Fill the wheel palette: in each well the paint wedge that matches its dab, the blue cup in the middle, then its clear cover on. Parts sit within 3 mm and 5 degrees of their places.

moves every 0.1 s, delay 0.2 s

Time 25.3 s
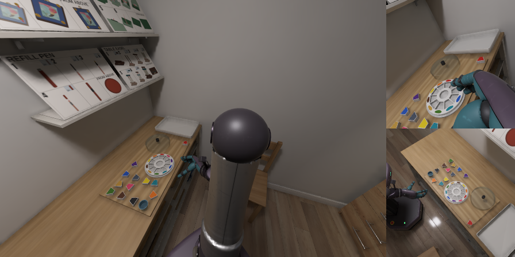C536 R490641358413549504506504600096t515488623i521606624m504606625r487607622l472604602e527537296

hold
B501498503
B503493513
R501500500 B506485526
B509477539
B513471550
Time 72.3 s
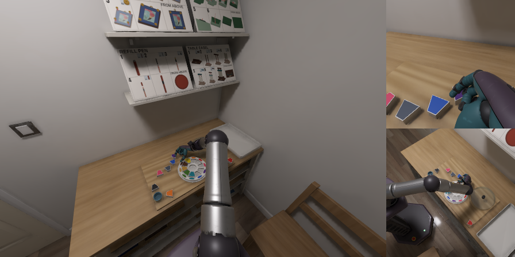C536 R475690417446574460440500580037t515511624i515583625m506544574r490540564l478539559e531592355

hold
hold
hold
R497504496t500505500i500495500
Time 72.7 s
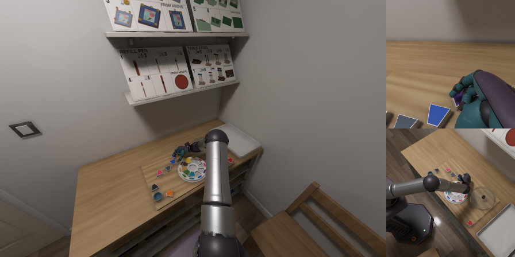C536 R472692418442573464447500585037t515511624i515583625m506544574r490540566l479539559e531592355

R493508494
R488514491t500505500i500495500
R486517490t500504500i500495500
R488516491t500503500i500495500
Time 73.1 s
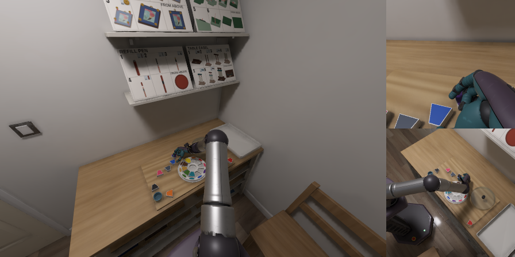C536 R471694417442573464447500585031t515515624i515578625m506544574r490540566l479539559e530593355

R491512493t500503500i500495500
R495506496t500504500i500495500
Rt500504500i500495500
Rt500504500i500495500
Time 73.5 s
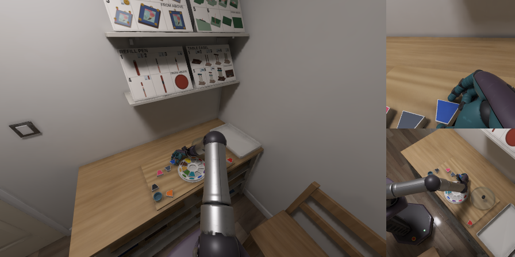C536 R467699414442573464447500585024t515519624i515572625m506544574r490540566l479539559e529596356

Rt500502500i500497500
Rt500508499i501491498m500500498r500500499l500500499
R500498499t501515497i502485496m500500497r500500497l500500497
R500489499t501517496i502483495m500500497
R501479498501502500500t501518496i502483495m500500497r500500497e505483494
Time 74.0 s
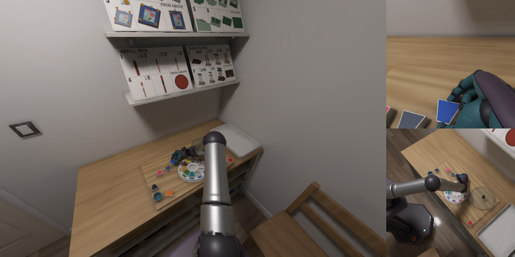C536 R467699414442573464447500585021t515521624i516570625m506544572r490540565l479539558e529596356

R506471496501510500500m500500497r500500497l501501498
R511471492500519500500m500500497l501501498
R515478489500524500500m500500497r500500497l501501498
R515487488500525500500m500500497r500500497l500500498
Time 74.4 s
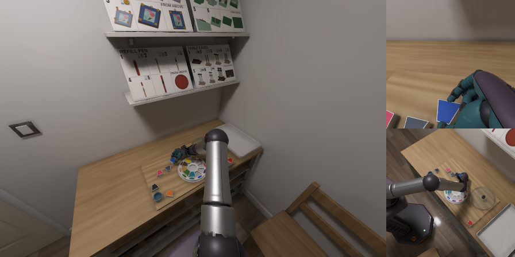C536 R468692414439573469454499589020t515521624i516569625m506544569r490540561l479540555e533588353

R514494488500523500500
R512498489499521500500t502518496m500500497r500501498l500500498
R510500489499519500500
R509500490499517500500
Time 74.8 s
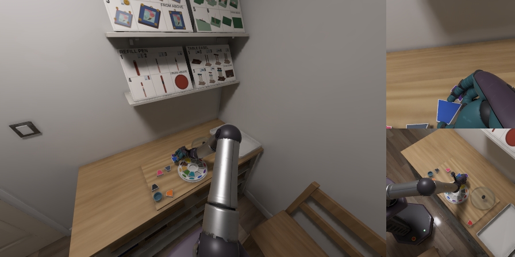C536 R473688411433573487480499598020t515521624i516569625m506544565r491540558l479540553e543582348

R509500491500517500500m500501498r499501499l500501499
R509500492500517500500
R510500492500519500500
R511500491500521500500r500501499l500501499
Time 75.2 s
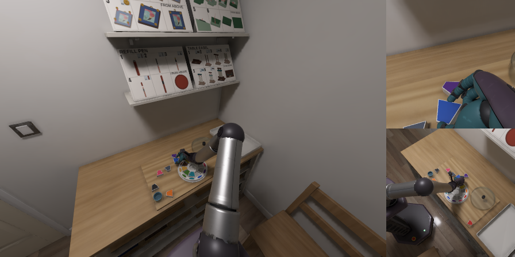C536 R475688409431573500499500600021t515521624i516569625m506544563r490541557l478541552e540577346

R512500490500522499500
R512499490500523499500
R512499490500523499500
R512499490500524500500
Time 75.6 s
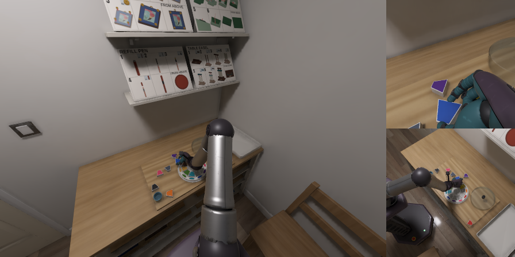C536 R479689407433573516523500597021t515521624i516569625m506545562r490542556l478542551e528572345

R513500489500525500500
R513500489500525500500
R512500489500526500500
R511500489500526500500
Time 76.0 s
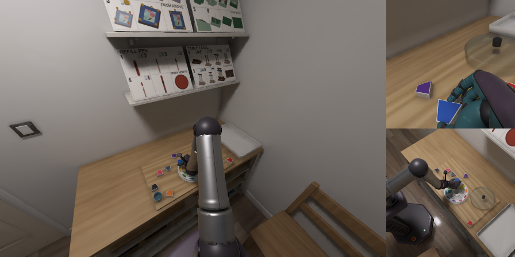C536 R484688404440573533548500588021t515521624i516569625m506545562r490542556l478542551e516569342

R511500489500526500500
R511499489500526500500
R511499489500526500500
R510499490500526500500
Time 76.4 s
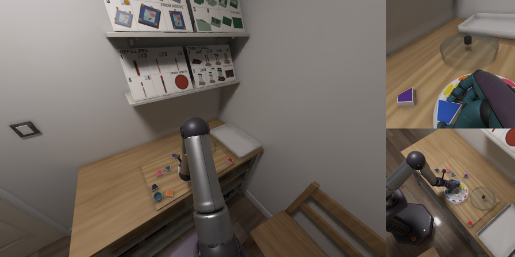C536 R488689402452573549571500570021t515521624i516569625m506545562r490542556l478542551e505568339

R510500490500526500500e478503495
R510500490500527500500e481504496
R511500490500528500500
R511500490500529500500
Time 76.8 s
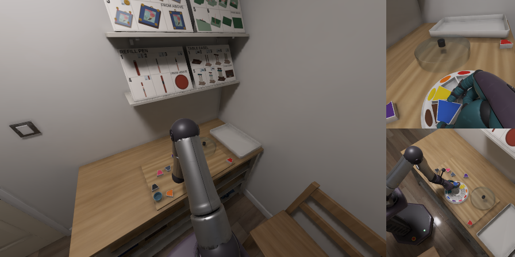C536 R492688399468573561589500546021t515521624i516569625m506545562r490542556l478542551e498568337

R512500490500530500500
R512500489500532500500
R514501488500535500500
R515500488500538500500
